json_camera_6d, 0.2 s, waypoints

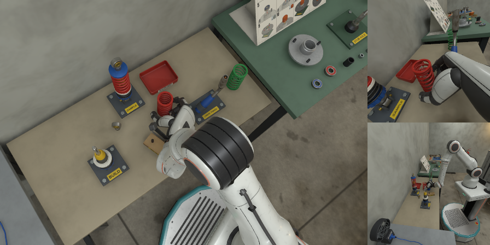R -74 -58 1130, -52 -33 79, 77 -58 26, 46, tips 21 20 177, 21 113 178, 9 62 105, -14 57 93, -31 55 84. Camera 1092, 9 -32 -94
{"arm": {"position": [-0.074, -0.058, 1.130], "rotation": [-0.366, -0.744, -0.559, 0.771, -0.579, 0.265], "gripper": 0.046, "thumb": [0.021, 0.020, 0.177], "index": [0.021, 0.113, 0.178], "middle": [0.009, 0.062, 0.105], "ring": [-0.014, 0.057, 0.093], "little": [-0.031, 0.055, 0.084]}}

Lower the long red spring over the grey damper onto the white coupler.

{"arm": {"position": [-0.074, -0.058, 1.130], "rotation": [-0.366, -0.744, -0.559, 0.771, -0.579, 0.265], "gripper": 0.035, "thumb": [0.021, 0.031, 0.177], "index": [0.021, 0.105, 0.178], "middle": [0.009, 0.062, 0.105], "ring": [-0.014, 0.057, 0.094], "little": [-0.030, 0.056, 0.084]}}
